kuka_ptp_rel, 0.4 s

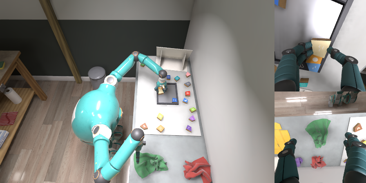R joints 155 106 -88 118 126 -115 -39, 333 -341 260, 0 0 -100, 0 100 0, 126, tips 0 -75 146, 12 74 147, -12 74 147. L joints 116 82 -86 101 -77 84 -122, 517 291 51, 0 0 -100, -97 -24 0, 35, tips 0 26 145, 12 -27 147, -12 -25 146. Torso joints 390. Base. Camera 368 -735 1412, -4 60 -80, 100 4 -2

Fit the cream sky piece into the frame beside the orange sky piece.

L: PTP_REL {A1 -0.55, A2 0.40, A3 -0.12, A4 0.46, A5 -0.32, A6 -0.55, A7 -0.31}
L: GRIP(20.0)
L: SET_thumb({thumb_x 0.0, thumb_y 8.1, thumb_z 3.8})
L: SET_index({index_x 0.0, index_y -8.1, index_z 1.7})
L: SET_middle({middle_x 0.0, middle_y -7.1, middle_z 2.0})
